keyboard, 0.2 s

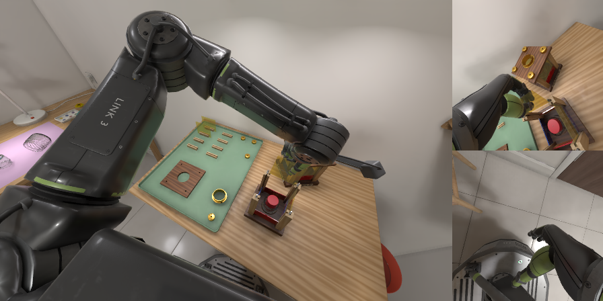R 267 979 -258, -37 77 52, 51 64 -57, 96, tips 15 -12 123, 21 106 124, 4 106 125, -13 107 122, -28 104 102. L 201 382 262, -10 99 -2, -48 -7 -88, 0, tips 15 -42 124, 23 -55 125, 7 -55 125, -10 -43 56, -22 -42 51. Base. Head 19 48. Camera 1424, 0 74 67, 100 0 0

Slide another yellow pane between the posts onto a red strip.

L> a2 s5
